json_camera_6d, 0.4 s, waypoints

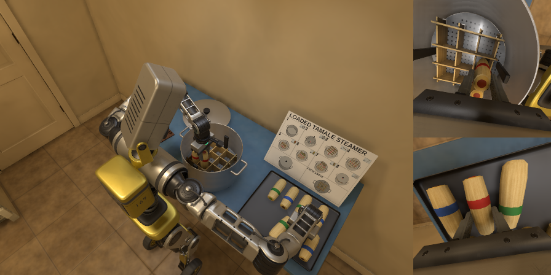R 389 415 1046, 2 64 77, -76 -49 42, 43. L -12 82 1144, 5 63 77, -66 60 -45, 35. Base. Camera 1109, -2 -64 -77
{"right": {"position": [0.389, 0.415, 1.046], "rotation": [-0.648, 0.594, -0.477, -0.761, -0.491, 0.424], "gripper": 0.043}, "left": {"position": [-0.012, 0.082, 1.144], "rotation": [0.751, 0.486, -0.447, -0.658, 0.602, -0.452], "gripper": 0.035}, "base": [0.000, 0.000, 0.000]}

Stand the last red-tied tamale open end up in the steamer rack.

{"right": {"position": [0.388, 0.416, 1.046], "rotation": [-0.648, 0.594, -0.476, -0.761, -0.491, 0.424], "gripper": 0.038}, "left": {"position": [-0.011, 0.101, 1.167], "rotation": [0.751, 0.486, -0.446, -0.658, 0.602, -0.452], "gripper": 0.031}, "base": [0.000, 0.000, 0.000]}
